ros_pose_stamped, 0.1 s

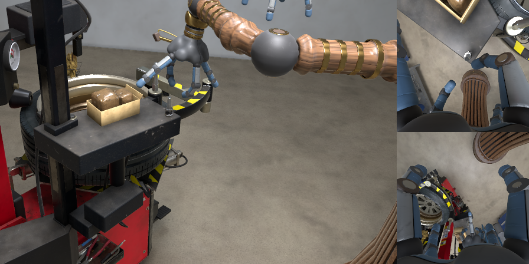R 578 -113 336, 0 0 -100, 0 100 0, 195, tips 0 -110 179, 109 0 179, 0 109 179, -109 0 179. L 797 200 111, 13 16 -98, 79 -62 1, 59, tips 0 39 171, 146 0 157, 0 -39 172, -146 0 158. Camera 347 1482 844, 23 -80 -55, -94 -33 8
right_pose: {position: {x: 0.5776, y: -0.1131, z: 0.3358}, orientation: {x: 0.000, y: -1.000, z: 0.000, w: 0.002}}
right_gripper: {position: 0.1954}
right_thumb: {thumb_x: 0.0000, thumb_y: -0.1096, thumb_z: 0.1789}
right_index: {index_x: 0.1094, index_y: 0.0000, index_z: 0.1790}
right_middle: {middle_x: 0.0000, middle_y: 0.1094, middle_z: 0.1790}
right_ring: {ring_x: -0.1094, ring_y: 0.0000, ring_z: 0.1790}
left_pose: {position: {x: 0.7974, y: 0.2002, z: 0.1109}, orientation: {x: -0.894, y: -0.435, z: -0.096, w: 0.044}}
left_gripper: {position: 0.0587}
left_thumb: {thumb_x: 0.0000, thumb_y: 0.0389, thumb_z: 0.1711}
left_index: {index_x: 0.1458, index_y: 0.0000, index_z: 0.1574}
left_middle: {middle_x: 0.0001, middle_y: -0.0394, middle_z: 0.1719}
left_ring: {ring_x: -0.1460, ring_y: 0.0000, ring_z: 0.1576}

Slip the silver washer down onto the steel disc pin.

right_pose: {position: {x: 0.5770, y: -0.1126, z: 0.3363}, orientation: {x: 0.000, y: -1.000, z: 0.001, w: 0.001}}
left_pose: {position: {x: 0.7562, y: 0.2033, z: 0.1208}, orientation: {x: -0.894, y: -0.436, z: -0.093, w: 0.045}}
left_gripper: {position: 0.0886}
left_thumb: {thumb_x: 0.0000, thumb_y: 0.0549, thumb_z: 0.1779}
left_index: {index_x: 0.1459, index_y: 0.0000, index_z: 0.1573}
left_middle: {middle_x: 0.0001, middle_y: -0.0572, middle_z: 0.1790}
left_ring: {ring_x: -0.1455, ring_y: 0.0000, ring_z: 0.1577}
